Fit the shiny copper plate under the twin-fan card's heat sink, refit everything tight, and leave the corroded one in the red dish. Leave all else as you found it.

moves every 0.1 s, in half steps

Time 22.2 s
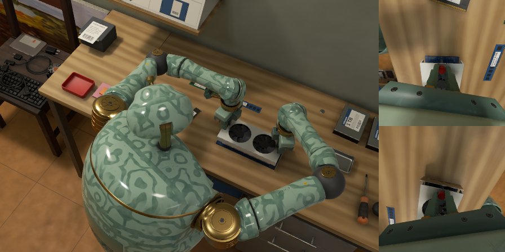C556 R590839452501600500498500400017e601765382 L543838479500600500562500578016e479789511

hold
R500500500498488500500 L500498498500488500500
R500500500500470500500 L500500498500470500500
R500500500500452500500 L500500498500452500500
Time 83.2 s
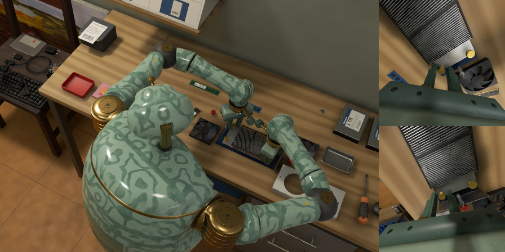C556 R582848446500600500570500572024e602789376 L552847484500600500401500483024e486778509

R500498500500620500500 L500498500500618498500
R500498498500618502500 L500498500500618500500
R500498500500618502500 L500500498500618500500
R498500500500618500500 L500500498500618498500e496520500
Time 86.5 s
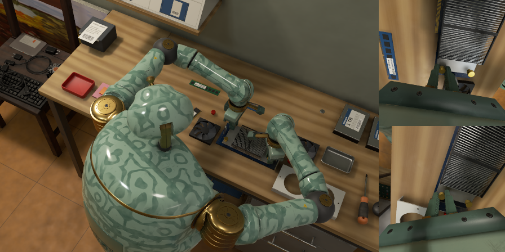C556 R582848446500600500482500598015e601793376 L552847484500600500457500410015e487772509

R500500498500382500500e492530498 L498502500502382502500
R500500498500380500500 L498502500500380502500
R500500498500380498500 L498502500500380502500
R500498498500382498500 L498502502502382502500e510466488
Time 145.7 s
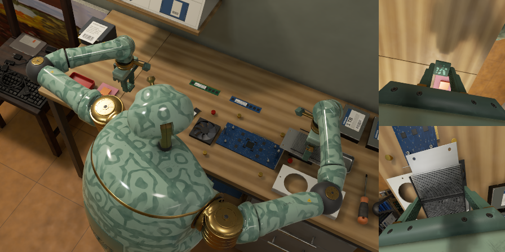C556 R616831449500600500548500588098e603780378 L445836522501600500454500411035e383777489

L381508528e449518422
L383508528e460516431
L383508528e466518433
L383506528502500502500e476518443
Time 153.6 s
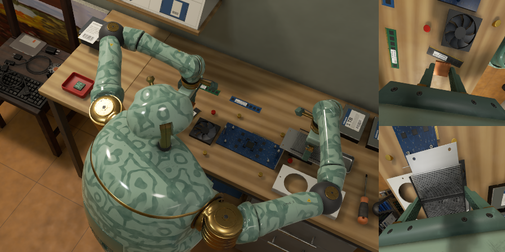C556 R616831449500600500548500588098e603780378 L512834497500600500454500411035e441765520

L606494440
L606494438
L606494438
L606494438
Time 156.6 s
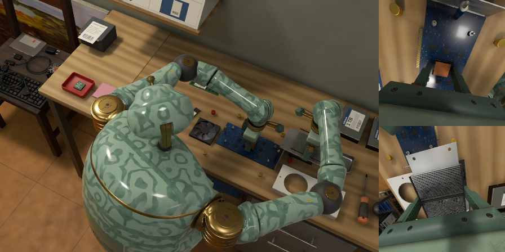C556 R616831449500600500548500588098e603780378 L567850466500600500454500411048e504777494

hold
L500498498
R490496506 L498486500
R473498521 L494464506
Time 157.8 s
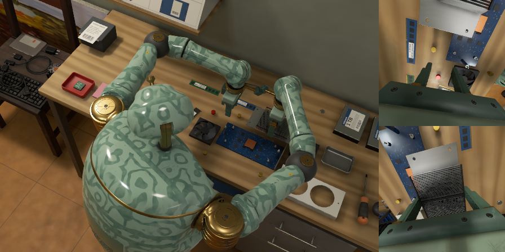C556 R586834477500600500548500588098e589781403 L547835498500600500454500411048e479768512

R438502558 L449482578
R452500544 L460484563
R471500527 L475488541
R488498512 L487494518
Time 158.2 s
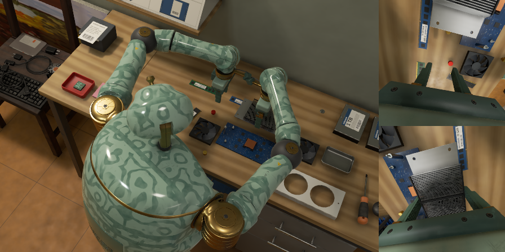C556 R577835486500600500548500588098e580781413 L539832510500600500454500411048e468768517

hold
R498496498
L500498498
R492500488
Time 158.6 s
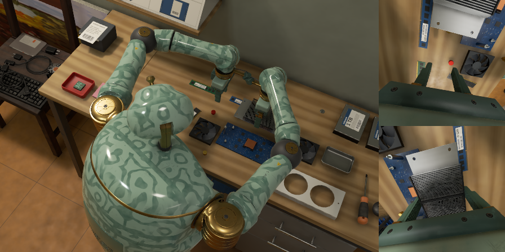C556 R577835486500600500548500588098e580781413 L539832510500600500454500411048e468768517

R479506461
R464514435
R453520414
R453528416
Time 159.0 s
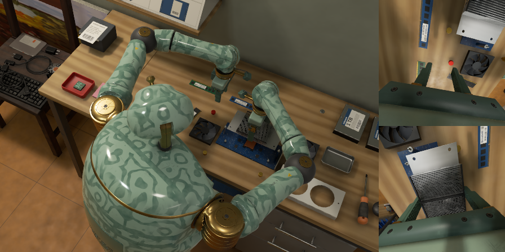C556 R569839471501600501548499588098e589784403 L539832510500600500454500411048e468768517

R466536439
R481536467
R492528486
R498518496
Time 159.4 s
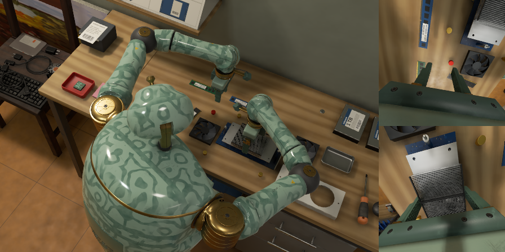C556 R566847465500600500548500588098e592788397 L539832510500600500454500411048e468768517

hold
hold
hold
R500504500
R500510500
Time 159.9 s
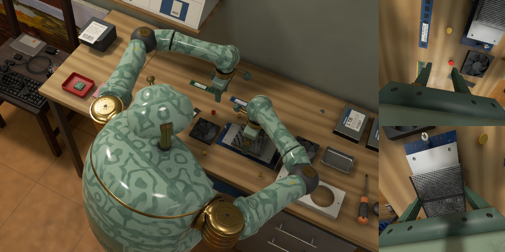C556 R566848465500600500548500588098e592790397 L539832510500600500454500411048e468768517

R498508498
R498500498
hold
R500500500500500500500
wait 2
R498502498500500500511 L500498500500500500477
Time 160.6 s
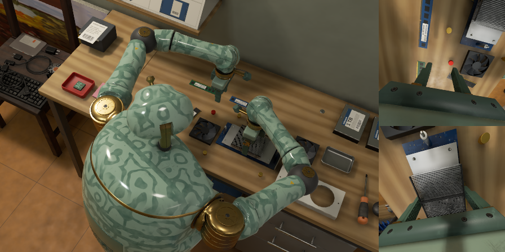C556 R566849465500600500548500588098e592790397 L539832510500600500454500411048e468768517

hold
hold
hold
R500494500 L500500498500496500500
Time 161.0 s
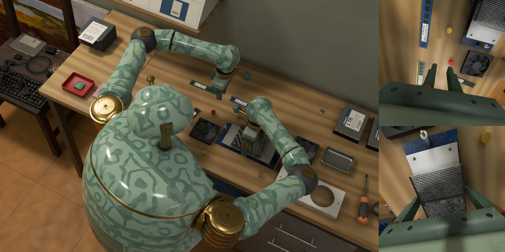C556 R566849465500600500548500588109e592790397 L539832510500600500454500411025e468768517

R500474500 L508506494500484500500
R500454494500494500500 L518512489500470500500
R505450472500466500500 L527518483500456500500
R510460448500434498500 L531522479500446500500
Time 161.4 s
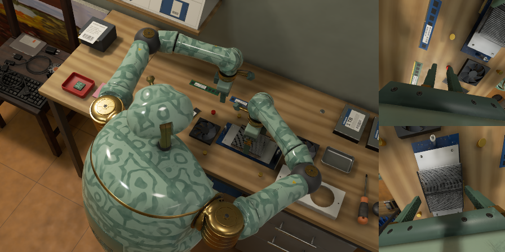C556 R567842462500600500538500593109e594786395 L543835508500600500474500403025e472768515

R514478432500414500500 L533522479500444500500
R515494426500406500500 L533524479500444500500
R515500424500404500500 L533524479500442500500e541496479
R513502424498402498500 L533524479502442500500
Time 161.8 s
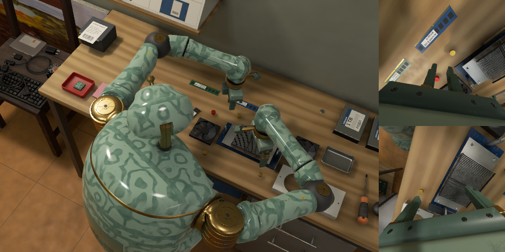C556 R570839447500600501471499596109e600789381 L550840504499600499517500402025e481768511

R513510424498404498500 L533520481502444498500
R514520430498410500500 L531522481500448498500
R510534452498436500500 L525518485500456500500
R505542476500468500500 L518512489500468500500
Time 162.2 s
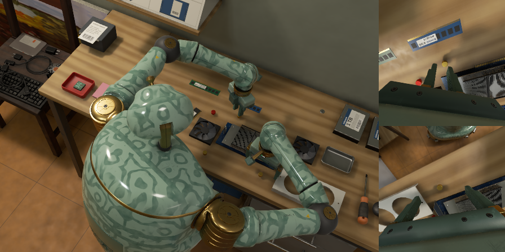C556 R573843434500600500420500560109e602796368 L557845500500600500553500415025e489769507

R500530490 L508506494500482498500
R500510496500498500500 L502500498
hold
hold
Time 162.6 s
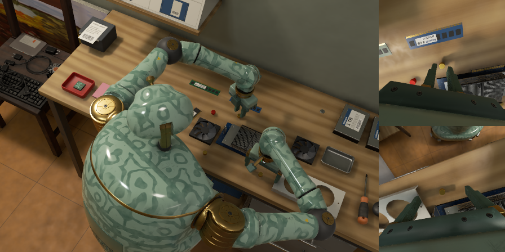C556 R573847432500600500417500556109e602799366 L558846499500600500560500420025e490769506

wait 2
R498498500500500500460
R498498500500500500460
R498500500500500500460
R498500500500500500460
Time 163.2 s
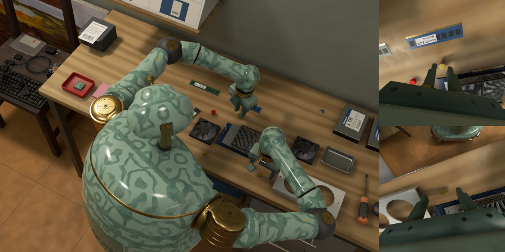C556 R573847432500600500417500556069e602799366 L558846499500600500560500420025e490769506

R500500498500500500460
R500498498500500500474
hold
hold
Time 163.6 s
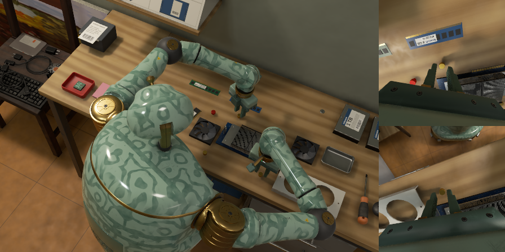C556 R573847432500600500417500556025e602799366 L558846499500600500560500420025e490769506

R498506500 L500506498
R498520500 L500518498
R498526500 L500526500
R498524500 L500526500
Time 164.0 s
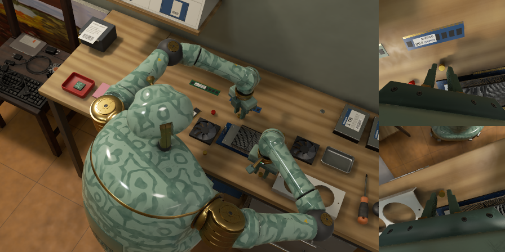C556 R573851432500600500417500556025e601801365 L558849499500600500560500420025e490771506

R498518500 L498518500500500500500
L498508498
hold
hold
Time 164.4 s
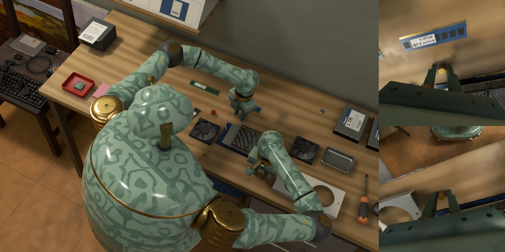C556 R573853432500600500417499556025e600803365 L558852499500600500560500420025e491773506

hold
R500500498500500500484 L498498500500500500484
hold
hold
hold
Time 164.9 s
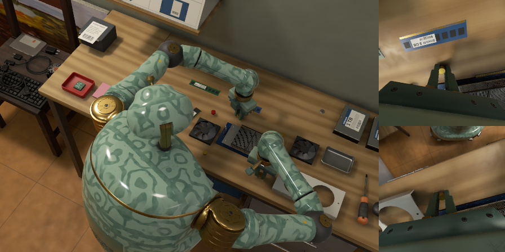C556 R573853432500600500417499556015e600803365 L558852500500600500560500420014e491773506

R500486500500486498500 L500488498500490500500
R500464500500458498500e504490506 L500470498500472500500
R502452506500432500500 L496456494500452500500
R509452516498416500500 L489452482500434502500
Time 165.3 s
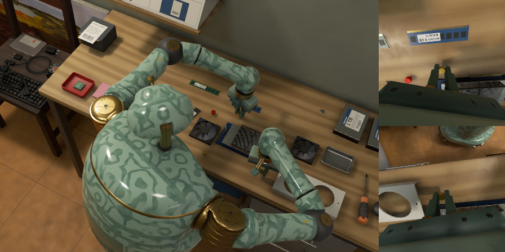C556 R573847433500600500405500530015e601801366 L558846499500600500575500433014e490768506

R519466531498408500500 L481462465500424502500e498442494
R528486545500408500500 L474484447502422502500
R532498549502414500500 L472498441500430502500
R530502545502426498500 L476504451500446500500
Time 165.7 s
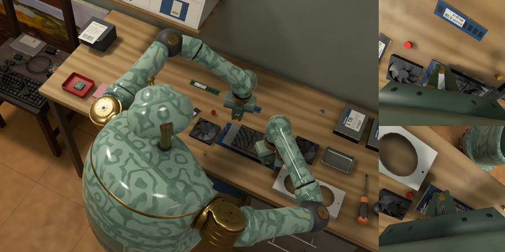C556 R579843442499600500407499464015e599802374 L554842489500600500599500483014e490757504

R521504533500450498500 L483502469500466500500
R509502516500478498500 L492500486
hold
hold
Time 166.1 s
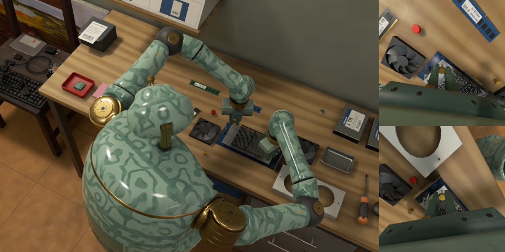C556 R582844446500600500418500443015e597804377 L552842485500600500600500498014e491755503

R498498498500500500500
hold
hold
R500508500e492514500 L498508500
R500518500 L498516498
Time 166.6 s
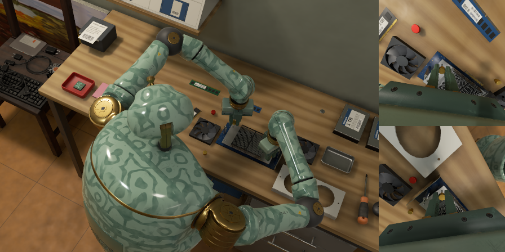C556 R581844446500600500418500443015e596805377 L552843485500600500600500498014e491755503

R500520500 L500520498
R500516500 L500518500
R500510500 L498510500
hold
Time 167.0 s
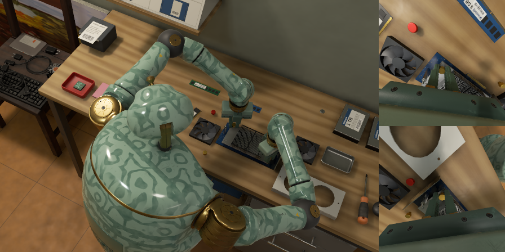C556 R582848446500600500418500443015e595808377 L552847484500600500600500497014e492758503

hold
hold
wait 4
R500500500502550500500 L498502500500548500500
R500500500502600500500 L500502500500598500500
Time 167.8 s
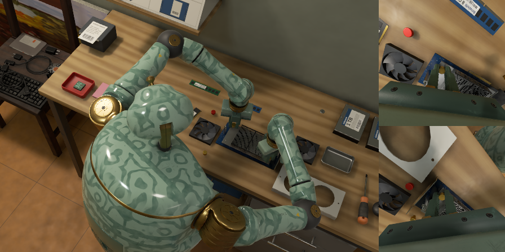C556 R581848446500600500406500466015e595808377 L552847484500600500596500474014e491759504

R500500500500618500500 L500502500498620500500
R500500500500618500500 L500502500498620500500
R500500500500620500500e510480500 L500502500498620498500
R502500500500618500500 L500502500498620498500
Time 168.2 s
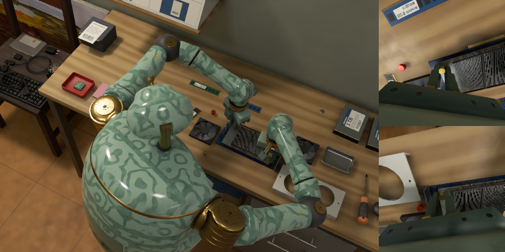C556 R581848446500600500415500552015e598802376 L552847484500600500540500408014e489766507

R502500500500620500500 L500502500498622500500e492528508
R502500500500620500500 L500502500500620500500
R502500500500618500500 L500500500500620498500
R502500498500618500500 L500500500498620498500
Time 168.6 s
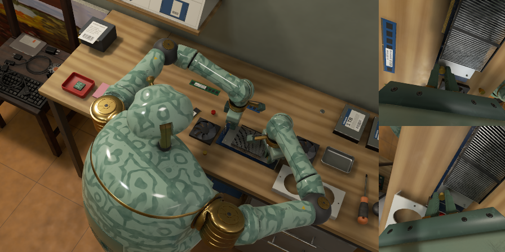C556 R581848446500600500487500599015e600797377 L552847485500600500453500412014e487773508

R502500498500620500500 L500500498498622500500
R502500498500618500500e504482498 L500500498500620500500
R502500498500620500500 L500500498500620498500
R502498498500620500500 L500498500498618498500
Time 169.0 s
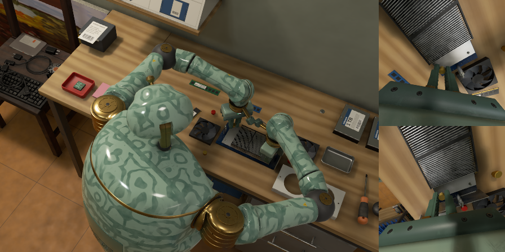C556 R581848447500600500569500572015e601792377 L552847485500600500402500482014e485779509

R502498496500618500500 L500498498498618498500
R502498496500620500500 L502498498500620498500
R500498496500620500500 L500496498500618498500
R500498496500620500500 L500496500500620498500
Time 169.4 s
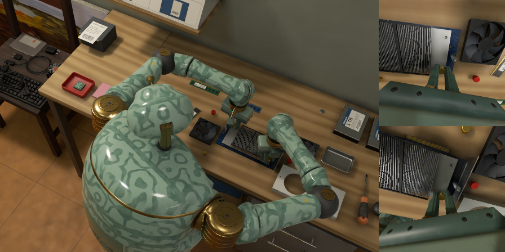C556 R582848447500600500599500490015e602786377 L552847484500600500425500566014e485785509

R500498498500618500500 L500496500500620498500
R498498498500618500500e502484500 L500494500500618498500
R498498498500618500500 L500494498500618498500
R498498498500618500500 L500494498500616498500
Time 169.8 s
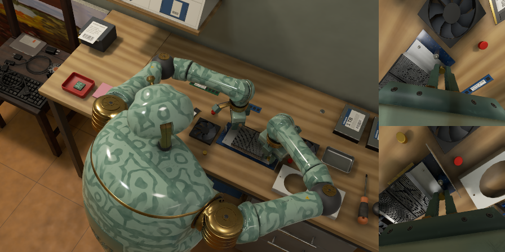C556 R582848446500600500555500416015e603782378 L552847485500600501504500600014e484791508

R498498498500618500500 L500494498498618498500e498516498
R498498500500610500500 L500494498498612498500
R496498500502570500500 L500494498498570498500
R496498500502526500500
